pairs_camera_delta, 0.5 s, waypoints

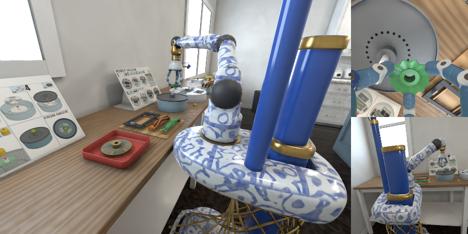R -2 -219 1052, -4 94 34, -22 33 -92, 47, tips 0 -31 146, 27 16 146, -28 16 146. Base. Camera 360, 4 -93 -36

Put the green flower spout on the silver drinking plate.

position x=-18 y=-3 z=+48 rotation rx=+0.7 ry=+0.1 rz=-0.1 grip=-15 thumb thumb_x=+0 thumb_y=+11 thumb_z=-4 index index_x=-13 index_y=-8 index_z=-5 middle middle_x=+12 middle_y=-7 middle_z=-4 | base forward=+0 left=-1 turn_left=+0.0
